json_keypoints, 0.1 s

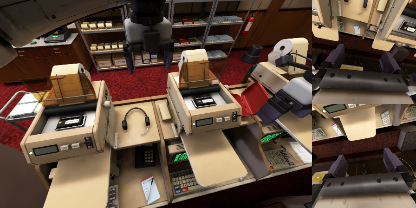R 351 -381 404, 0 0 -100, 0 -100 0, 94. L 529 -53 481, 0 0 -100, 5 -100 0, 94. Base. Camera 237 -15 650, 65 -13 -75, -19 -98 0
{"right": {"points": [351.3, -380.5, 524.2, 351.3, -323.6, 404.2, 351.3, -437.6, 404.2]}, "left": {"points": [529.3, -52.7, 601.2, 532.2, -109.7, 481.3, 526.6, 4.1, 481.2]}, "base": [0.0, 0.0, 0.000]}

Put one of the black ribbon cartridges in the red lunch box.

{"right": {"points": [351.3, -380.4, 524.1, 351.3, -323.4, 404.1, 351.3, -437.4, 404.1]}, "left": {"points": [535.0, -23.3, 581.2, 544.6, -75.0, 461.3, 525.7, 28.3, 461.2]}}
